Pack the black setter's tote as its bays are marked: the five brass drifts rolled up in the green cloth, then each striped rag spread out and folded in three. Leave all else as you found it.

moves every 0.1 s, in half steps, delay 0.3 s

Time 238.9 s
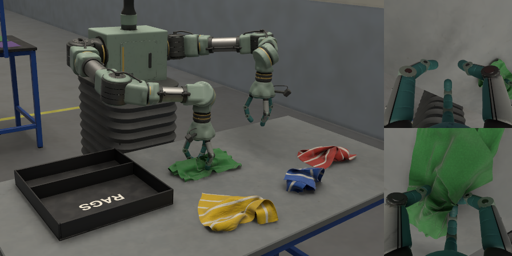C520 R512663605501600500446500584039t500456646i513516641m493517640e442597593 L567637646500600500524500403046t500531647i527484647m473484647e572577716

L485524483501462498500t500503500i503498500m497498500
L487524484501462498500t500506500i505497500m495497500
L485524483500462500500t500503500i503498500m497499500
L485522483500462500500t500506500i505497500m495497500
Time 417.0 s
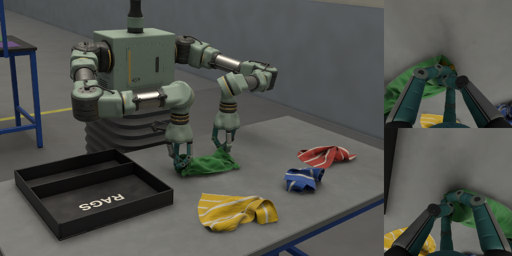C520 R493658587500600500581500559009t500521633i510499640m494497640e425602569 L534657617500600500580500559006t500479633i505502639m495504637e571602677

R486470496t500472512i500506506m496509506 L510474514t500527512i506493507m495490509
R483464494t500464512i509511506m488514506 L512468515t500534512i514489507m488485509
R481460492t500471510i499507504m498509504 L512466518t500522509i503495504m497495505
R481460492t500472504i504509501m494510501 L512466515t500517504i506493501m494493501
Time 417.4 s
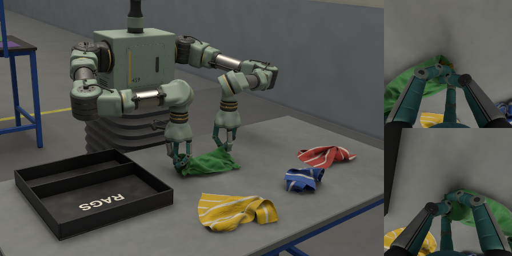C520 R492657586500600500581500559006t500513636i511501642m491499643e425601569 L535655618500600500580500559003t500487635i507502641m492504640e571601677

R481462492t500495501i499501500m501501500 L513466516t500504501i498497500m501498500
R482462491t500496500i507503499m494503499 L513466516t500509501i506493501m494493500
R484464492t500502500i503500499m497500499 L513466516t500504500i501497500m499497500
R484470495t500491500i510505499m490504499 L510472514t500511500i508495500m492494500
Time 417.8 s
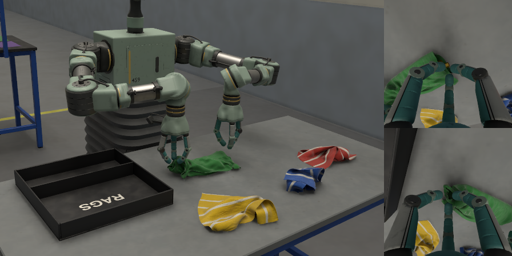C520 R489651585500600500581500559026t500477646i516511648m484511648e422598568 L537650620500600500581500559017t500515646i516494646m484494647e573598680

R488476497t500490500i509505500m490505500 L508478510t500512500i510494500m490494500
R491484499i508504500m492504500
hold
Lt500502500
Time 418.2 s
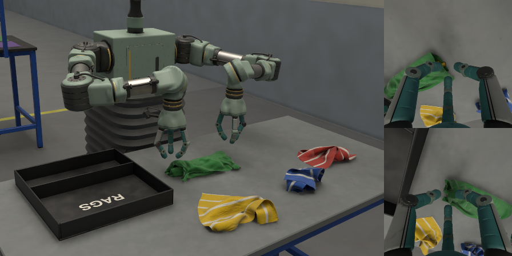C520 R487646583500600500581500559036t500473647i522513646m478513647e419594567 L539646622500600500580500559031t500524646i520488646m480488647e575595682

hold
hold
R500498500500494500500 L500498500500506500500
R503500499500488500500t500501500m501500500 L499500497500512500500
R507502497500476500500 L501502491500524500500
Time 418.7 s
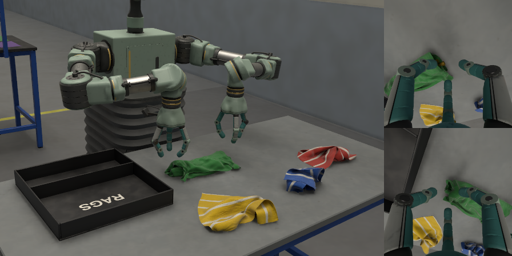C520 R486645583500600500581500559049t500467647i528516647m472516647e418593567 L540645623500600500580500559049t500532646i528484647m472484647e575594683

R508506495498466499500i499499500 L500504486500532500500i499501500m501501500
R510506495498458499500i499500500 L502506482500540500500t500499500m501500500
R512508493500454500500t500501500m501499500 L502508482500546500500
R512508493500452500500i499500500 L503508481500548500500t500496499i495503498m505503498
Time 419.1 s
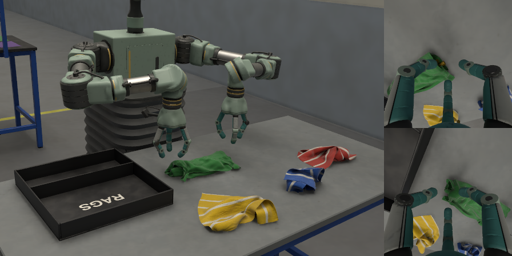C520 R487645583500600500576500565048t500468647i528516647m472516647e419592567 L540645622500600500585500553049t500532646i528484647m472484647e575594682

R512508493500452500500 L501508479500548500500t500499500i499500500m501501500
R512508493500452500500 L501508479500548500500
R513508492500452500500i499499500m501499500 L501508479498548499500i501500501
R514508493500452500500t500504499i495497499m505497499 L503508481498548499500i501500500
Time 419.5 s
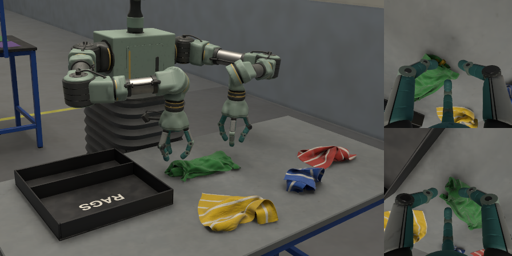C520 R489647581500600500557500582046t500469647i527516647m473516647e420591567 L540647618500600500595500530043t500530646i525486646m475485646e574592680

R514508493498452499500t500501500i499499500m501500500 L503508481500548500500i499501500m501500500
R513508494498452499500t500504499i495497499m505497499 L503508481500548500500t500496499i495503498m505503498
R512508493500452500500t500499500i500500501m500500501 L503508478500548500500t500498500i499500500m501501500
R512508493500452500500t500500501i501500500m499501500 L501508479500548500500t500497499i496502499m503502499
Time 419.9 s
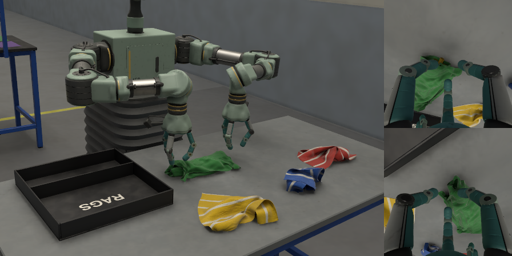C520 R491648580500600500532500595041t500471646i525514646m476514646e422590567 L541648615500600500600500503044t500530646i526485647m474485646e573591678

R512508493500452500500t500499501 L501508479498548499500t500501501i502499501m498499501
R512508493500452500500 L501508479498548499500
R512508493500452500500t500501500i500500501m500499500 L503508481500548500500i500500501m499499501
R513506492498452499500i499500500m500499500 L503508481500548500500t500499500i500499500
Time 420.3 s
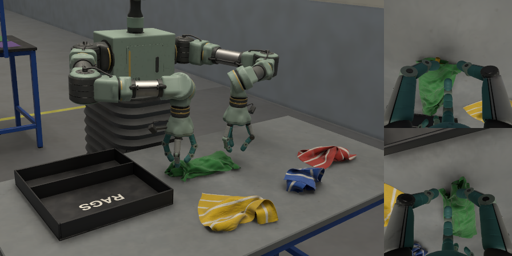C520 R494650578500600500506500600040t500471647i524514646m476514646e424589567 L541650611500600501597500476038t500528646i523487646m477487646e571590675

R513508492498452499500i500501500m499500500 L503508481500548500500i499500500
R514508493500452500500t500501500i499500500m501500500 L501508479500548500500m501501500
R513508494500452500500 L501506479500548500500t500499500
R512508493500454500500 L503506481500548500500
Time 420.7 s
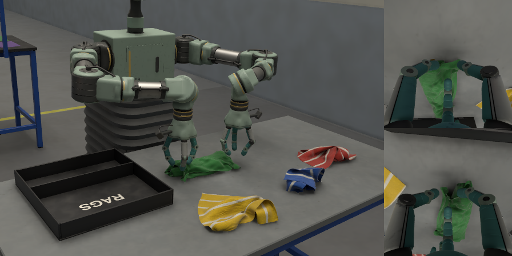C520 R496652577500600500478500598040t500472647i524514647m475514646e426588568 L542652607500600501587500450040t500529647i524486647m475486647e570589672

R512506493501456498500t500501500m499500500 L503506481498546499500i499501500m501500500
R508504495500464500500i499499500m501499500 L503504485498536499500t500499500
R507502497498474499500 L501504491500526500500
R503500499498484499500 L501502496500514500500
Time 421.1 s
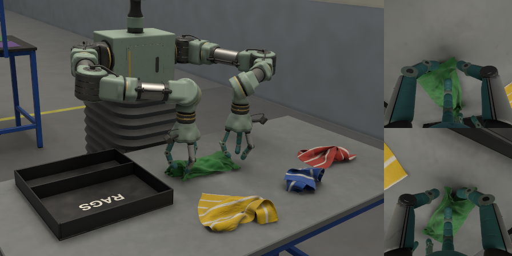C520 R498654575500600500451500587039t500473647i524514647m476514646e428587569 L543654603500600501568500427039t500527647i524486647m476486647e567588669

L498500499
R499498502
hold
hold
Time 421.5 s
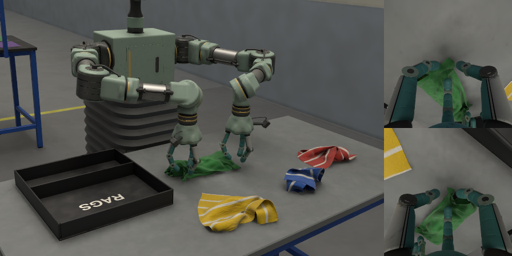C520 R499654574500600500441500581037t500473647i523513647m477513646e429587569 L543655602500600501559500419037t500527647i523487647m477486647e567587668

R499502502 L497502501
R498508503 L497508501
R498516503 L497516501
R498524503500502500500 L496522499499500502500
R498528503 L496526499
R498530503 L494528498
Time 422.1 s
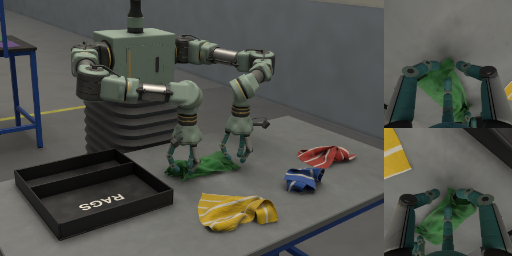C520 R499655574500600500440500580037t500473647i523513647m477513646e429587569 L543655602500600501559500419037t500527647i523487647m477486647e566588667

R498524503 L496524499
R498518503502500501500 L496518499
R499510502 L497510501
hold
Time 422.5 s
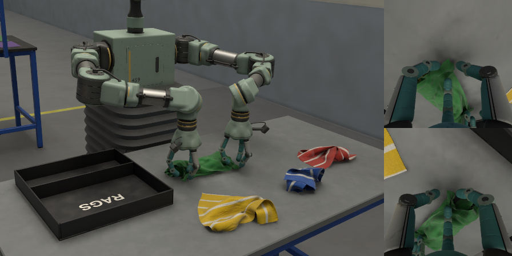C520 R499660575500600500441500581037t500473647i523513647m477513646e429590569 L542659601500600500559500419037t500527647i523487647m477486647e566591667

L498500503
hold
hold
hold
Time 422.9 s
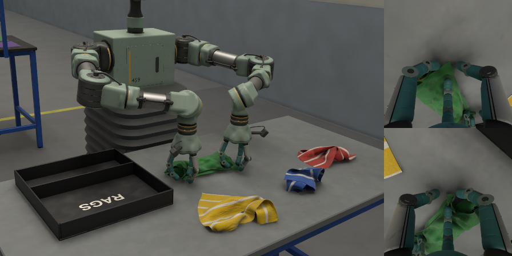C520 R499662575500600501441499581037t500473647i523513647m477513646e430592569 L542662601500600500559500419037t500527647i523487647m477486647e566593667

R498498503 L499498502
R498502503 L499502502
R499504502 L499504502
R499506502 L499508502
R499508502 L499508502
R499508502 L499508502
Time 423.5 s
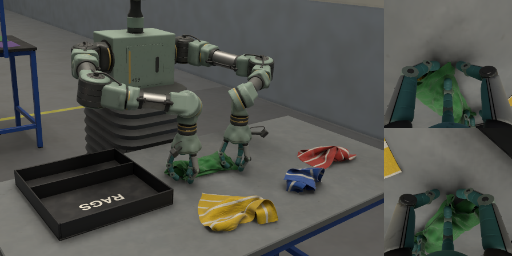C520 R499663575500600501441499581037t500473647i523513647m477513646e430592569 L542663601500600500559500419037t500527647i523487647m477486647e566593667

R499508502t500505500i495497500m503498501 Lt500495500i496502500m504503500
L499506502
R499506502t500505500m503498501 Lt500495500i496502500
Rt500505500i495498500m504498501 Lt500495500i496502500m503502500
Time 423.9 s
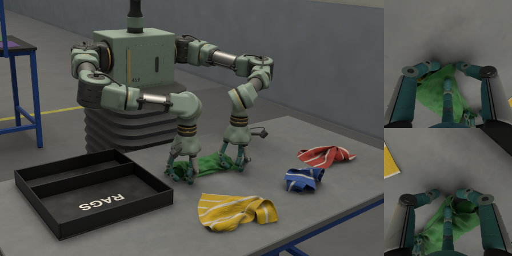C520 R499663575500600501441500581035t500474647i523513647m478513646e430593569 L542663601500600500559500419036t500526647i523487646m478487646e566594667

Rt500505500i496498500 Lt500495500i496502500m503502500
Rt500505500i496498500m504498501 Lt500495500i496502500
Rt500505500i496497500m504498501 L498504503t500495500i496502500m503502500
R497504501t500505500i496497500 Lt500495500i496502500
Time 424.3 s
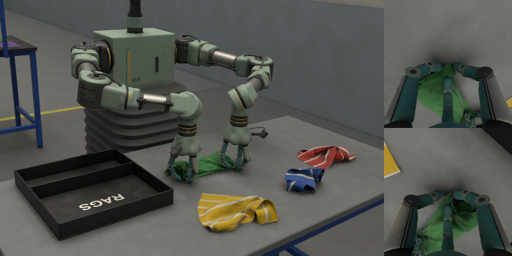C520 R500663575500600501441500581024t500480647i517510647m482510646e430593569 L542663601500600500559500419026t500520647i518489646m482489646e566594666

Rt500505500i496497500m504498500 Lt500495500i496502500m503502500
Rt500505500i495498500m504498500 Lt500495500i496502500m504502500
R496506499t500505500i495498500m504498500 L501506503t500496500i496502500
Rt500505500i495498500m504498500 Lt500496500i496502500m504502500
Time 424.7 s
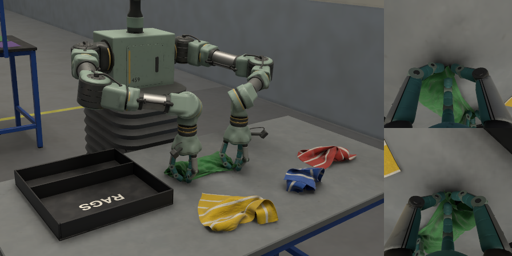C520 R500663575500600501441500581013t500486647i513507647m486507646e430593569 L542663601500600500559500419017t500514646i514492646m483491646e566594666

R497506501t500505500i495497500m500501500 Lt500496500i496503500m499499500
Rt500506499i494497499 Lt500496500i496503500
R497506501t500507499i498499499 Lt500495500i496503500
Rt500507496i492495495m507497497 L501504503t500495500i496503500
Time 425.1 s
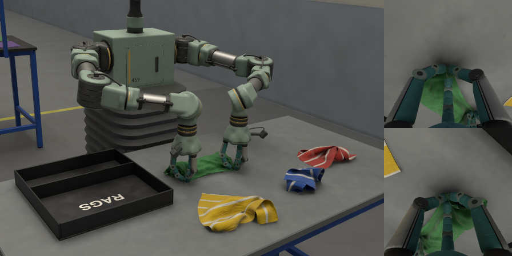C520 R499663575500600501441500581006t500492647i509505648m488506647e430593569 L542663601499600500559500419008t500509646i509494647m485492646e566594666

Rt500516490i480487486m519489489 Lt500494499i500501499
Rt500524483i470481475m529484479 L499506504t500490494i488509492m512507494
R498504503t500526482i468479472m528484477 Lt500481487i476516482m524513486
Lt500475481i468521472m531517477
Rm526486479 Lt500475482i469521473m526514481
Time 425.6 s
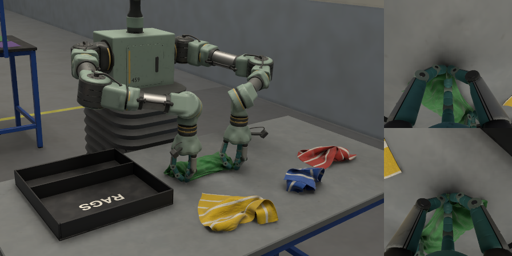C520 R499663575500600500441500581002t500494647i508507647m492505645e430593569 L542663601500600500559500419008t500506648i508493648m483491646e566593666

hold
R499506502
L498504503
hold
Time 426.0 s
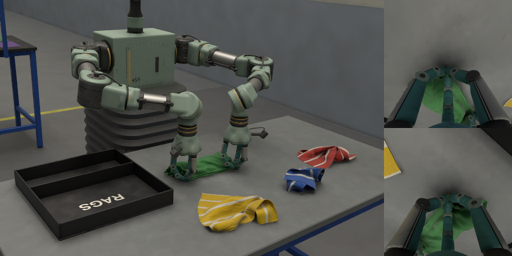C520 R500663575500600500441500581000t500495646i508507647m493503644e430593569 L542663601500600500559500419001t500504646i504492646m489495643e566594667

L499506502
R499504502
L497506501
R501506503
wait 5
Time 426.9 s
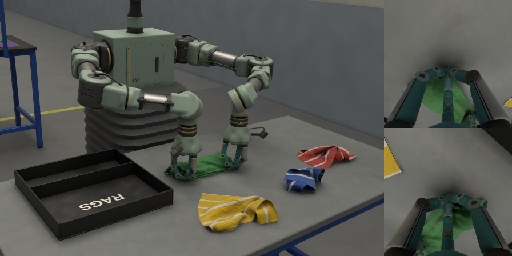C520 R500663575500600500441500581000t500495646i508507647m493503644e430593569 L542663601500600500559500419001t500504646i504492646m489494643e565594666

hold
L497504501
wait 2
R498500503 L496500502
R498494503 L496492502
R497482505 L495482504
R497472505 L496470507
R496462507498500499500 L495462508
R496460507 L495460511
R496466507 L497466508
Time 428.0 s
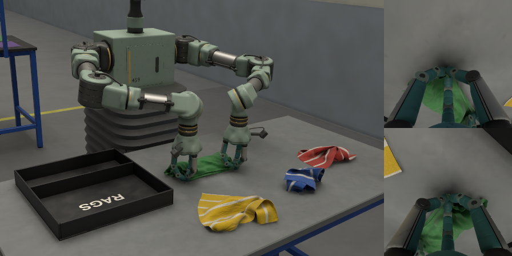C520 R500663575500600501441499581000t500495647i508507647m493503644e430592569 L542663601500600500559500419001t500504646i504492646m489495643e566593666

R498474503 L498474506
R499482502 L498484503
hold
hold
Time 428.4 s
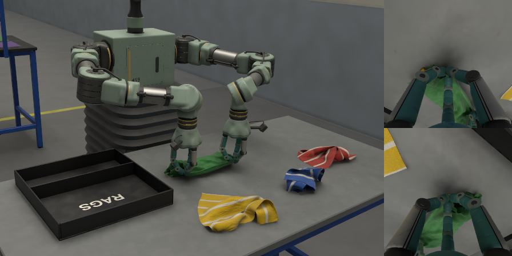C520 R499657576500600500441500581000t500495647i507507647m493503644e430589569 L541657602500600500559500419001t500504646i504492646m489495643e566589667

hold
hold
hold
R497492505 L497492505
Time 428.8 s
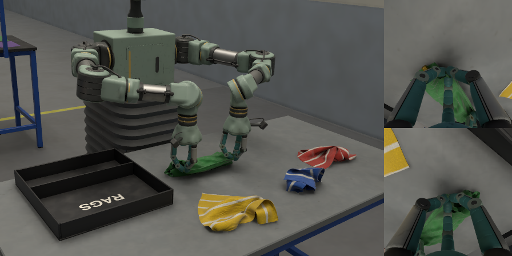C520 R499655576500600500441500581000t500495647i507507647m493503644e429588569 L541655602500600500559500419001t500504646i504492646m489495643e567588667

R495484508501500503500 L493484510
R491470513 L491468518502500501500
R491456518502500504500 L485456526
R488446523503500502500 L482446531503500502500
R486442525505500503500 L479442536505500503500
R483442527505500503500 L478442538505500503500
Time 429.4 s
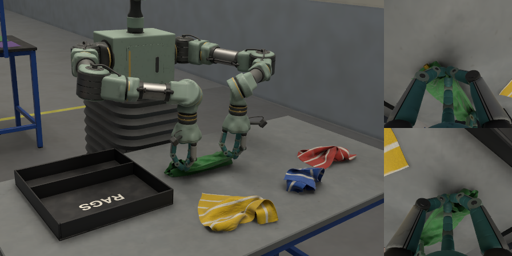C520 R499654576499600500441499581000t500495647i507507647m493503644e429586569 L540654603500600500559500419001t500504646i504492646m489495643e567587668

R479446532507500504500 L473444542505500503500
R473450537507500504500 L469450547507500504500
R468458546509500508500 L466456549508500505500
R463464550509500508500 L463466553510500507500
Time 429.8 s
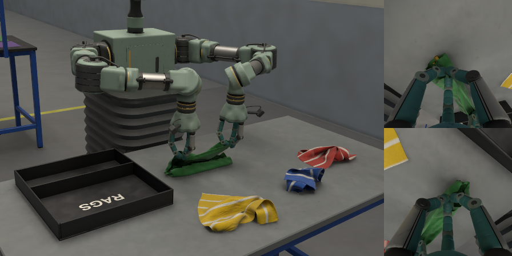C520 R497645580498600503441497581000t500495647i507507647m493503644e428581569 L537645608498600502559503419001t500504646i504492646m489495643e568582671

R461470553509500508500 L460472555512500508500i473521475
R458476557510500507500 L458478557512500508500
R457482558512500508500 L457482558512500508500
R457490558512500508500 L457490558512500508500
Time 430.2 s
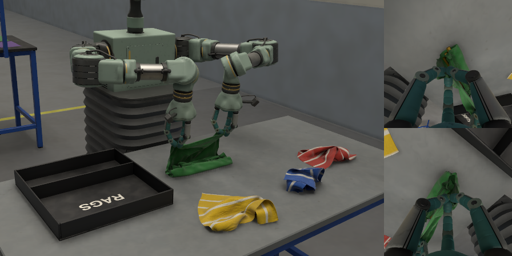C520 R491637588494600507441490580000t500495647i507507647m493503644e426576569 L531637617495600507559508420001t500504646i504492646m489495643e570577674

R457498558511500509500 L459498559512500508500t500476483
R458508557511500509500 L457508558511500509500
R458516557511500509500 L458516557511500509500
R460524555513500509500 L460522555512500510500
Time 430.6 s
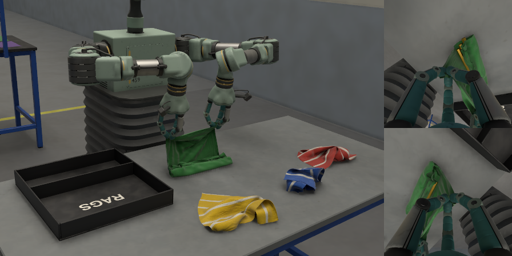C520 R485635597490599513442483580000t500495647i507507647m493503644e423577568 L525635626491599513558516420001t500504646i504492646m489495643e571578676

R460528555513500509500 L460526555513500509500
R461532553513500509500 L461530553513500509500
R462534551512500508500 L462534551512500508500
R465540546510500507500 L467540548510500507500
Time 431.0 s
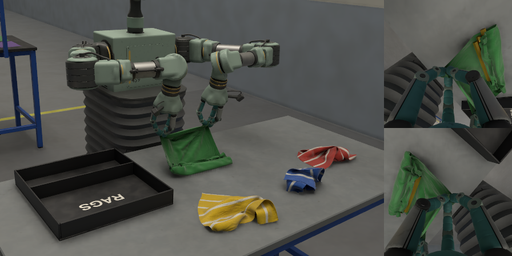C520 R479637605486597518443477578000t500495647i507507647m493503644e422580567 L519638634487597518558523421001t500504646i504493646m489495643e572581677

R469546544510500507500 L469546544509500508500
R472550539507500507500 L471550541509500508500
R474548536507500507500 L474548536507500507500
R479538529507500504500 L480538527507500504500
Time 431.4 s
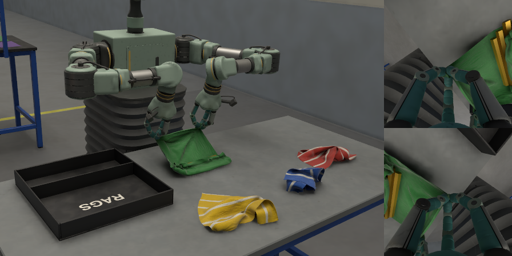C520 R473643613481595525444469577000t500495647i507507647m493503644e421586567 L513643642482595525557530423000t500504646i504493646m489495643e573587677

R484526521505500503500 L486528522
R490514512
L495506508
hold
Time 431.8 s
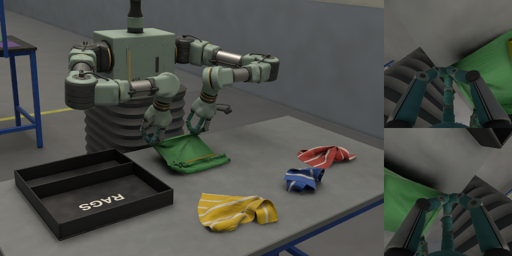C520 R468652619478593530445463575000t500495647i507507647m493503644e421595567 L508652648478593529555536425000t500504646i504493646m489495643e573596678

hold
hold
hold
R498504503 L498502503
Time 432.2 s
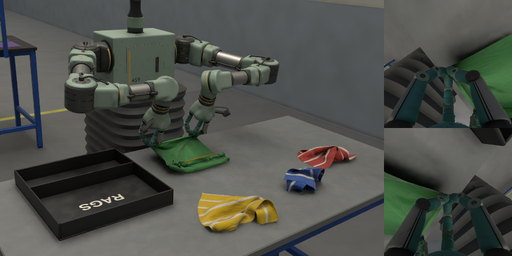C520 R468653620477593530445462575000t500495647i507507647m493503644e421595567 L508653649478593530555537425000t500504646i504493646m489495643e573597678

R497510505 L497508505
R496518507 L496516507
R496524507 L496522507
R496528507 L495528508502500501500
R496530507 L493528507
R496526507 L493526507
